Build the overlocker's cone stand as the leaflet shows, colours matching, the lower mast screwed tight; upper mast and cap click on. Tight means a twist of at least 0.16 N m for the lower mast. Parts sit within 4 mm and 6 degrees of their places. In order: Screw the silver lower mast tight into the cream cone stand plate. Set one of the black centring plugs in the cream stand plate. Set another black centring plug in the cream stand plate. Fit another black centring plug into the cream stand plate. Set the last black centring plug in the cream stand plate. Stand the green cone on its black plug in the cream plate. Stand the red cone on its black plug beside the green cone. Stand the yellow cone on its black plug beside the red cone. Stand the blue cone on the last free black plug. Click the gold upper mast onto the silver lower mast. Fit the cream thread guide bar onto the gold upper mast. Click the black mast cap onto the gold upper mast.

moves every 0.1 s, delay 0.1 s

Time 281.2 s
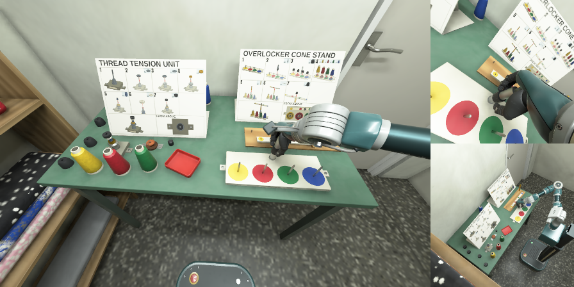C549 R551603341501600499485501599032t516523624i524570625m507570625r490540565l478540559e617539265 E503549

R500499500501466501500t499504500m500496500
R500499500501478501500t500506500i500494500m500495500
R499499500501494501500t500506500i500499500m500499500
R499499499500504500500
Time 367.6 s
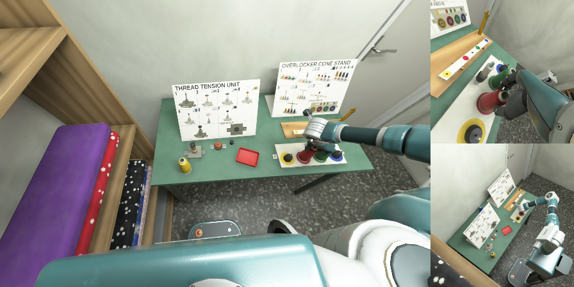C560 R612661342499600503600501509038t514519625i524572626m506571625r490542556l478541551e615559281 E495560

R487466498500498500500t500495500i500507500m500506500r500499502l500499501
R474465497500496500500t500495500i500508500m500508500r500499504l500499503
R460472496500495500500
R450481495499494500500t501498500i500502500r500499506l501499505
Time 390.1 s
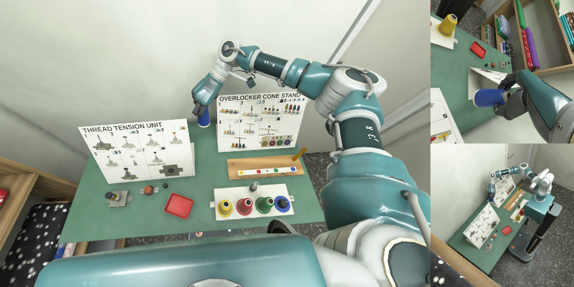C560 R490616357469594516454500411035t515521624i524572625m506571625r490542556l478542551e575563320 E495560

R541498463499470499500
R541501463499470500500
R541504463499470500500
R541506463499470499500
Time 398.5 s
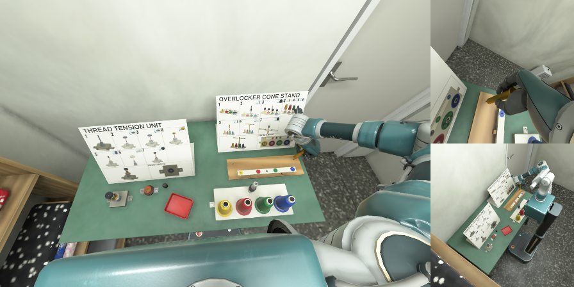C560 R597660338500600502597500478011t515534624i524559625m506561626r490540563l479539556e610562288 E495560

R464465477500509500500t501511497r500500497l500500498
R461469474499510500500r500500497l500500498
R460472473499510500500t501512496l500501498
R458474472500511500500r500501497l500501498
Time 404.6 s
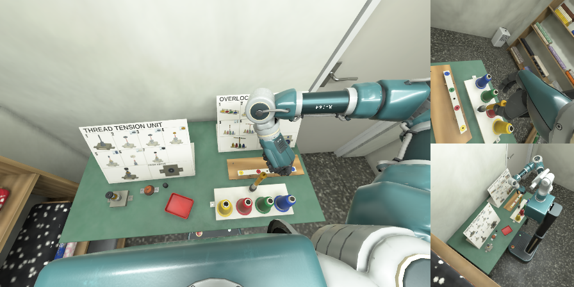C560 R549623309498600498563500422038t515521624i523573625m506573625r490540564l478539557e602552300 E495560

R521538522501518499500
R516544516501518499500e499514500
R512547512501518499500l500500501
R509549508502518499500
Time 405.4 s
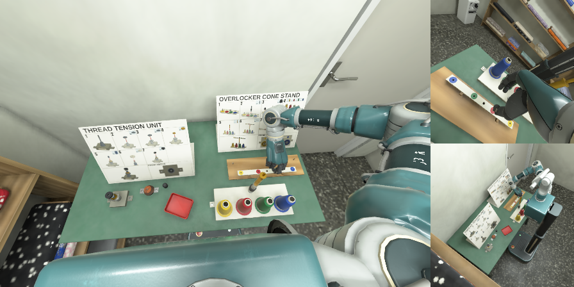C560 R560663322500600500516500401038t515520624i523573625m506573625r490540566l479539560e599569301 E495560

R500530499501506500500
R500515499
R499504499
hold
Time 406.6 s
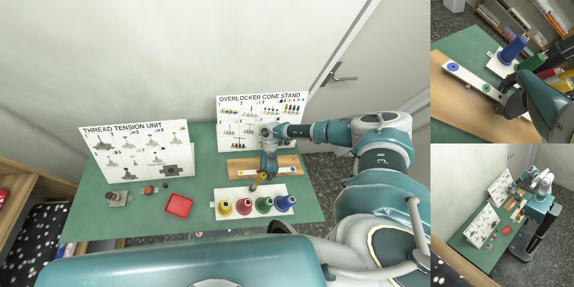C560 R561683322500600501508501400029t515524624i523569625m506568625r490540566l479539560e593578304 E495560

R500502499t500503500i500496500m500495500
R499501499t500503500i500496500m500495500
Rt500503500i500496500m500495500
Rt500499500i500496500m500499500
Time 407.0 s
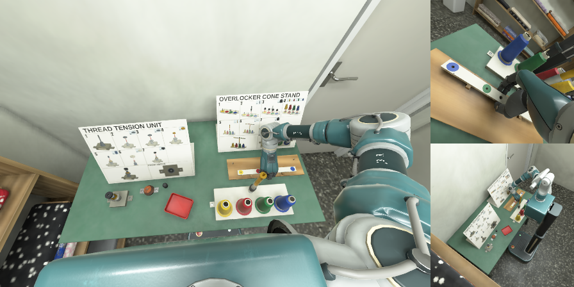C560 R561684322500600501508501400022t515527624i523564625m506563626r490540566l479539560e593579304 E495560

Ri500496500
R499497499i500495500
R499485499t500505499i500500499m500497499
R499470499t501510498i500499499m500495498r500500498l500500498
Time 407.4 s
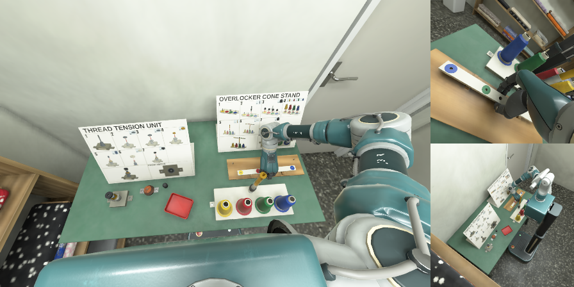C560 R561682322500600501508501400022t515525624i524561625m506563626r490540566l479539560e594577303 E495560

R499456499t501514497i499498499m500494498r500500497l501500497
R499448498i499496499
R497444498i499495499m500494498r500500497l501501497
R496444497m499493497r500500497
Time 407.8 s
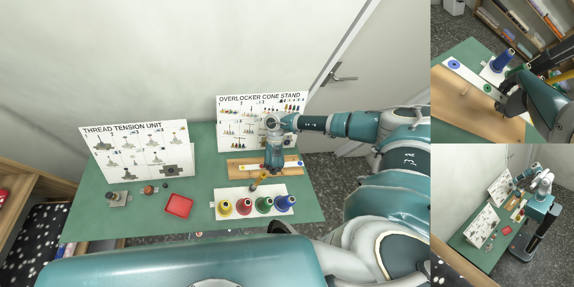C560 R560660322500600502508502400020t515528624i523563625m507563626r490540563l479539556e602566299 E495560

R494445494l500500498e513476489
R491445492r500500497l500500498e511476490
R488446489
R485448484499501500500m500494498r500501497l500501498
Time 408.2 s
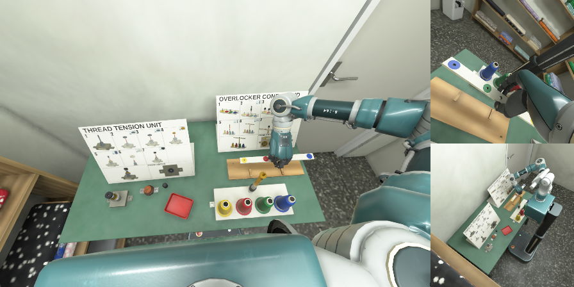C560 R557636319500600502508502400020t515528624i523563625m506562625r490540560l479540554e607556294 E495560

R479454477
R473461472
R468471467i500495498r499501498l500501499
R466481465
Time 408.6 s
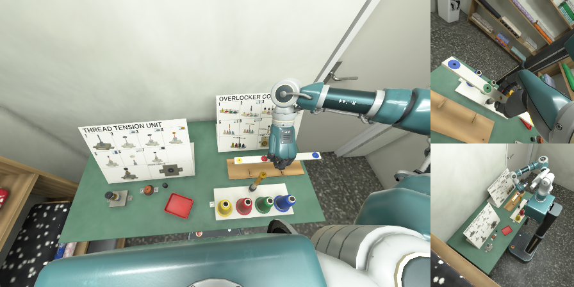C560 R547620307500600501507501400020t515528624i523563625m506562625r490541557l479541552e608552293 E495560

R472495471
R480505480
R490507489r500502499l500501499
hold
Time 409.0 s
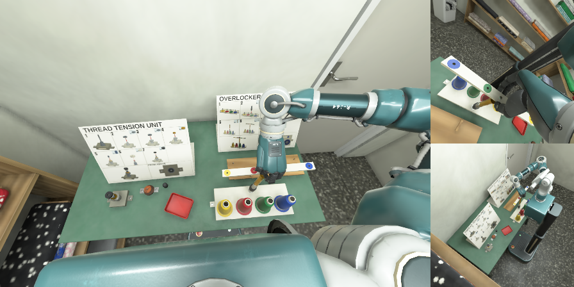C560 R539620298500600501507501400019t515528624i524562625m506562626r490542556l478542551e606553296 E495560

R499500498500501500500
hold
hold
hold
hold
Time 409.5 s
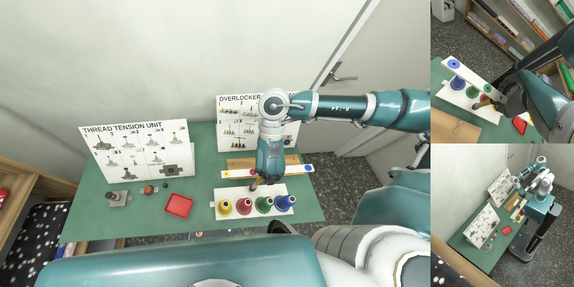C560 R539620298500600501507501400020t515528624i524562625m506562626r490543556l478542551e606553296 E495560

hold
R499500500
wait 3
R499501498500499502500
R499503497500498505500
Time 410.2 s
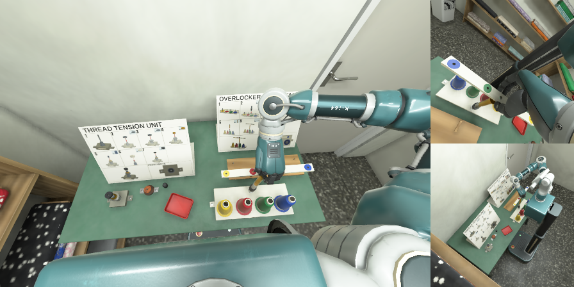C560 R539620299500600501507501400019t515528624i524562625m506562626r490543556l478542551e606553296 E495560

R500504497501498506500
R500504498501499506500e506499491
R499505498500499504500
R499507499500500502500
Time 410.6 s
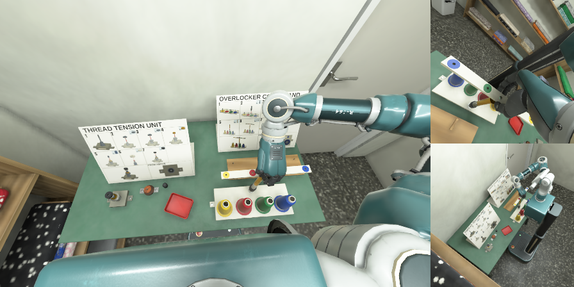C560 R539622298491600501509502400020t515528624i524562625m506562626r490543556l478542551e608554293 E495560

R499509499
R499510498500500500500
R499510498
R499509499
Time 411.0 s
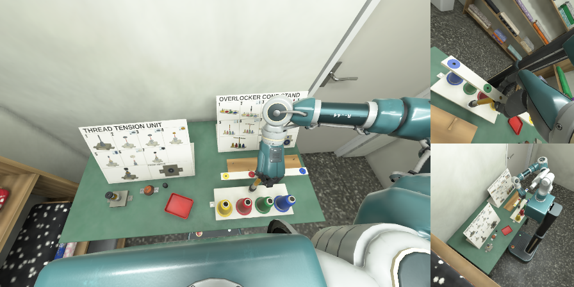C560 R539626298490599501509502400020t515528624i524562625m506562626r490543556l478542551e608555293 E495560

R499505499
hold
hold
R499500499t500505499i499498500m500497499
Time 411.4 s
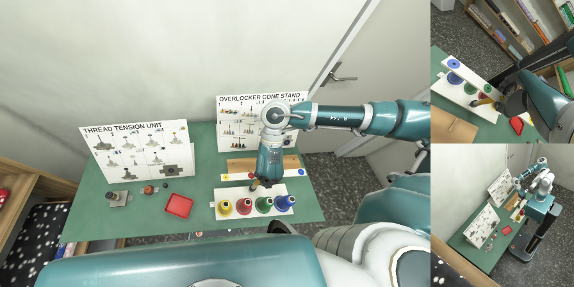C560 R539628298490599501509502400020t515527624i524562625m506562625r490543556l478542551e608556293 E495560

R499499499t500501500i500499500m500499500
R499498499t500499500i500501500m500501500
R499495499t500501500
R498485499t500500499
R495475499500501500500t500499500i500501500m500501500
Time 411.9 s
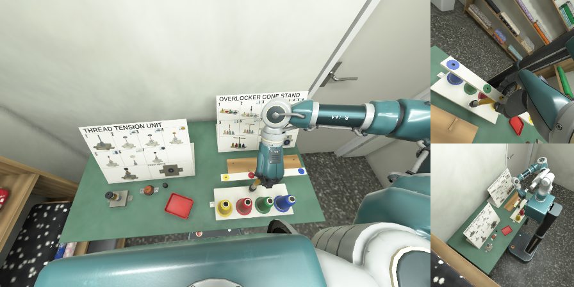C560 R538625298490599501509502400023t515526624i524564625m506564626r490543556l478542551e608555293 E495560

R482473500500503499500t500494500i500506500m500509500r500499502l500499501
R466476501500505499500i500507500r500496504l501498505
R453486503500507499500t500497500m500506499r500499505l500498503e474492532
R447496503500508499500t500501500m500501500r500499503l501498505
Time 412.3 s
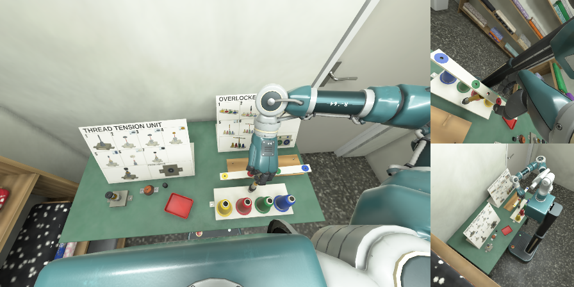C560 R526616299491600502502502400035t515521624i524570625m506572625r490540559l478540554e601551302 E495560

R445503502500509499500t500501500r500501504l500500503
R445507502500510499500
R446509502500510500500r500501503l500500502
R446511502500510500500r500500502
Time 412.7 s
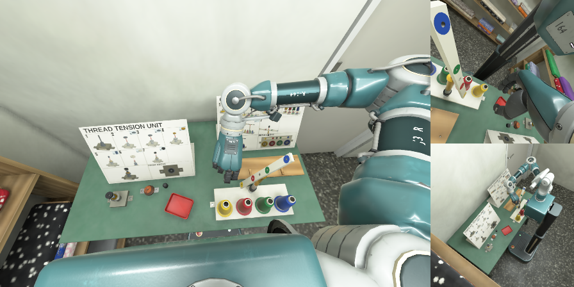C560 R503618300494600502489501401034t515522624i524571625m506571626r490541563l478540557e583553316 E495560

R445512502500511500500e456506523
R445514502500511499500r500499501l501500501e455506520
R447515502500511499500r500499501
R448517502500511500500
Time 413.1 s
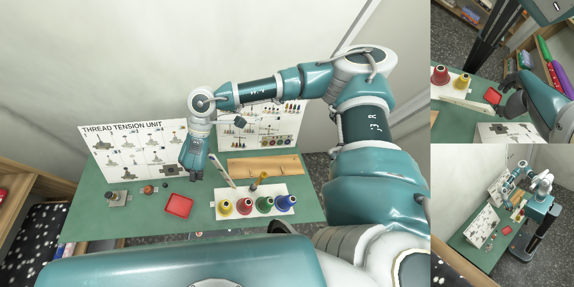C560 R480623301496600502473501404034t515522624i524571625m506571626r490541565l479540559e564556325 E495560

R449522503500511500500r500499501l500499501
R450525503500511500500r500500501
R453529502500511499500
R456533502500511499500
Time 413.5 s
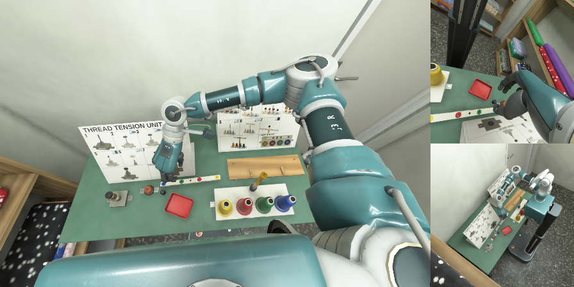C560 R459633302498600502458500409034t515522624i524571625m506571626r490540566l479539560e545563328 E495560

R460538502500510500500
R464542502501510500500
R470547502501510500500
R476550501500509500500
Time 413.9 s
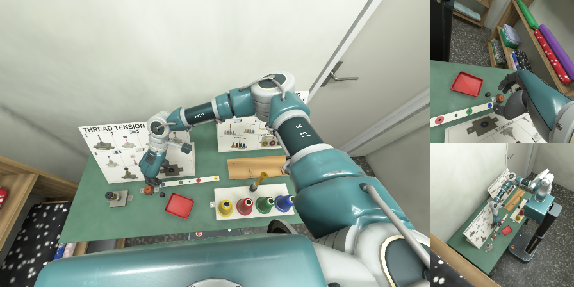C560 R443650303499600501445500417034t515522624i524571625m506571626r490540566l478539560e531574326 E495560

R483552500500508500500
R489551500500507500500e487537483
R495544500501504500500e494537482
R499533500501502500500e498532484
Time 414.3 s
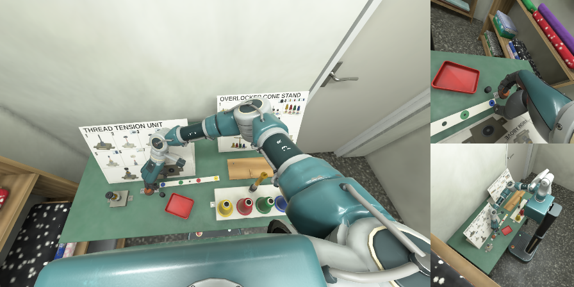C560 R438671304500600500437500423034t515522624i524571625m506571626r490540566l478539560e525590319 E495560

R500518499e500518490
R500506499501501500500
hold
hold
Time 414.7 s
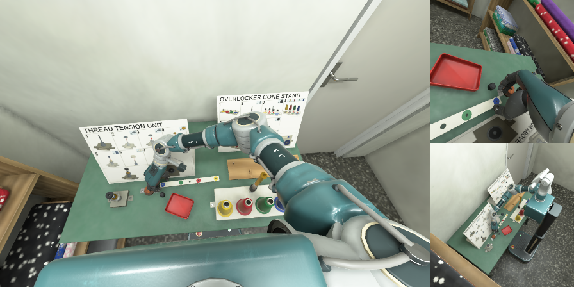C560 R438676304500600501436501423034t515522624i524571625m506571626r490540566l478539560e524594317 E495560

hold
hold
R501500499
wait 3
R506497500500485500500t500502499m500498499e497509494
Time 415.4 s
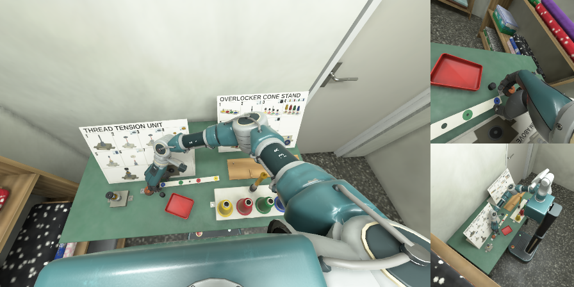C560 R438676304500600501436501423034t515522624i524571625m506571626r490540566l478539560e525594317 E495560

R511494501500470500500t500507499i500498500m500496499r500500498l500501498e491516489
R512494501499464500500t500501500i500501500m500499500r500500499l501500500e484516487
R511495501499463500500t500504500i500499500m500498500r500500499l501500499e478511487
R510495501500463500500t500497501i500500501m500502501r500500501l500500501e475506488
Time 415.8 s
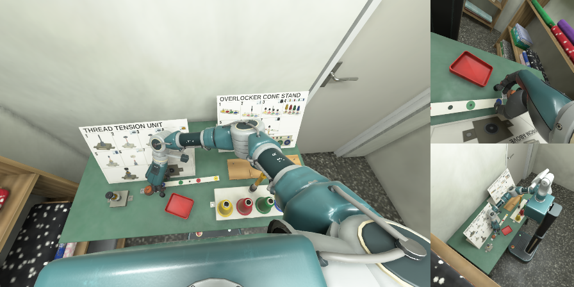C560 R442674305499600500472500404029t515526624i524571625m506569625r490540565l479539559e519600312 E495560

R510495501500463499500e474500491
R510496500500463499500m500502500e474494494
R509496501500463499500e476491496
R508495501500463499500e478495493
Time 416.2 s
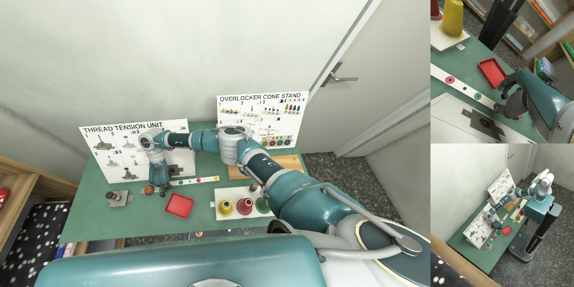C560 R447672305499600500526500404032t515524625i524570626m506570625r490540566l478539560e510598309 E495560

R508495501500464499500e483497493
R509496500500464500500i500500499e487495497
R509496500501463500500e491497498
R508496500501463500500e495502496
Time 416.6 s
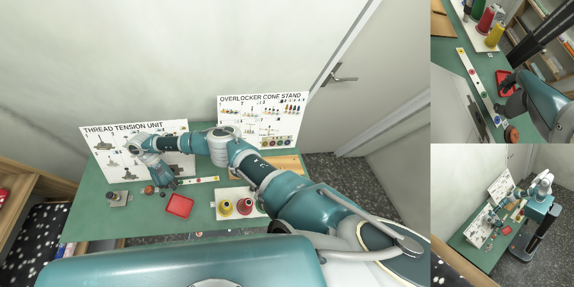C560 R451671306499600499573500431032t515523625i524570625m506570625r490540566l478539560e505597308 E495560

R508496500500464499500e498504496
R509496500500464499500e502505498
R509497500500464500500e507506499
R509498500500464500500e510508499
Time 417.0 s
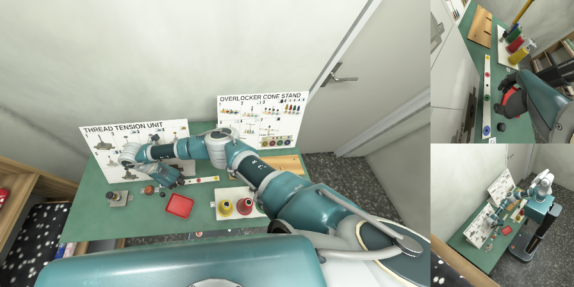C560 R454669307499600500598500479032t515523625i524570625m506570625r490540566l478539560e506599307 E495560

R509497501501464500500e512505503
R509497501501464500500e514503505
R509498501500464499500e517503506
R509499500500465499500e520505505
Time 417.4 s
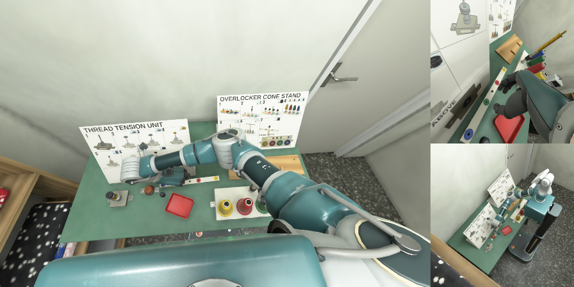C560 R458668307500600500594500533032t515523625i524570625m506570625r490540566l478539560e513601309 E495560

R510500500500465500500e525506504
R510501500500464500500e529507503
R510502500500464500500e531506504
R509504500500464500500e529496509
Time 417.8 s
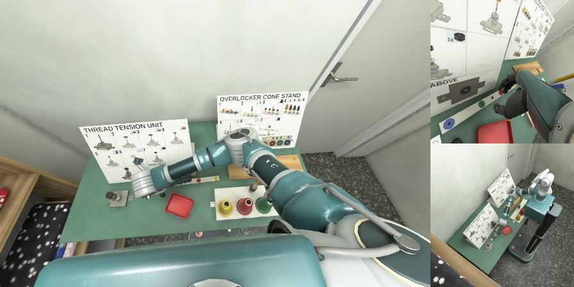C560 R462668308500600500564500577032t515523625i524570625m506570625r490540566l478539560e524604311 E495560

R508505501500464500500e525485515
R507508500500464501500
R506511500500465501500
R505514499500470500500
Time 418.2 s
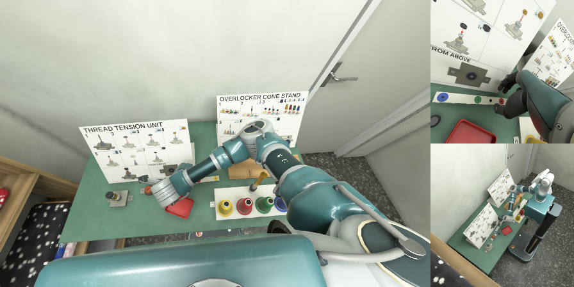C560 R465671309500600500515500599032t515523625i524570625m506571625r490540566l478539560e534596317 E495560

R503515499500478500500
R501510499500488500500
hold
hold
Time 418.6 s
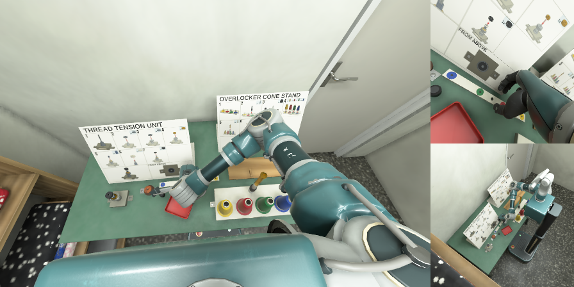C560 R466676309500600500487500599032t515523625i524570625m506571625r490540566l478539560e536593319 E495560

R499500499
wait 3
R498500499
hold
hold
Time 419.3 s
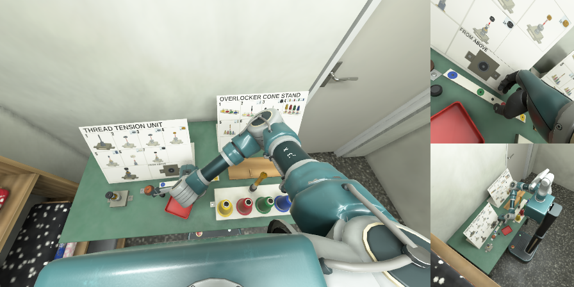C560 R466676309500600500487500599032t515523625i524570625m506571625r490540566l478539560e536594319 E495560

hold
R500510499
R500519500
R499520500e496505497
R499516500e494501499
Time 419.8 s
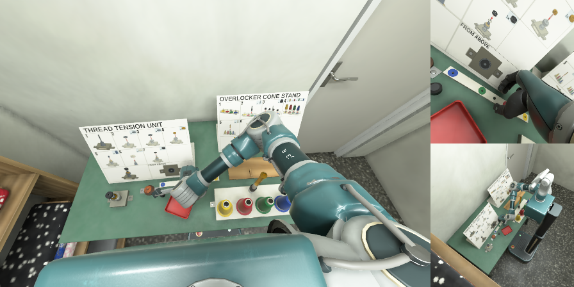C560 R466681309500600500487500599032t515523625i524570625m506571625r490540566l478539560e535596317 E495560

R499514499e493501499
R500513499e494501499
R500508499e496500500
hold
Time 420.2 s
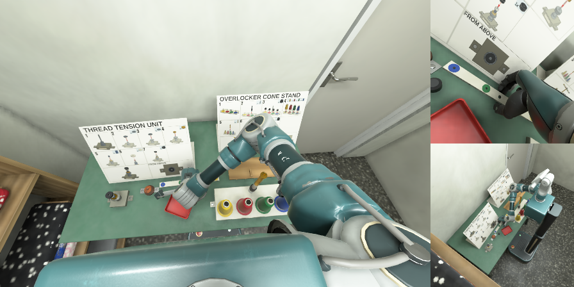C560 R466687309500600500487500599032t515523624i524570625m506570625r490540566l478539560e532596317 E495560

R500502499500500500500t500505500i500496500m500496500
hold
Rt500505500m500495500
Rt501506499i500496500m500495500
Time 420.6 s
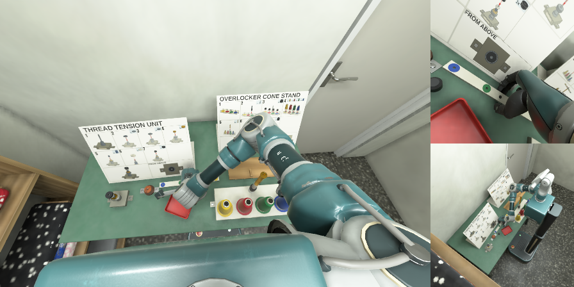C560 R466687309499600500487500599027t514524625i524567625m506567625r490540566l478539560e532596317 E495560

Rt501507499m500495500
Ri500496500m500495500
Rt500501500i500496500m501500500
Ri500496500m500501500
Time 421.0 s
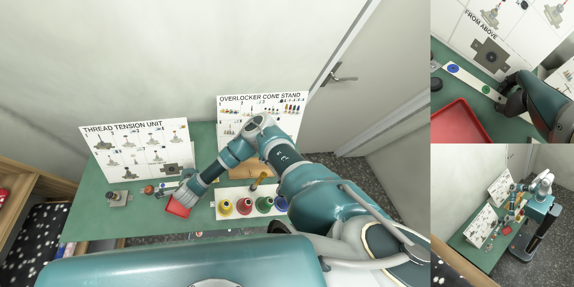C560 R466687309499600500487500599022t515525625i524562625m507563625r490540566l478539560e532596317 E495560

Rt500504499i499500500m500498499
Rt501511498i499498499m499495499r500500498l501500499
Rt502516496i499496498m500493497r500500497l501500497
Rt502517496i499494498
Rm500493497r500500497l501500497
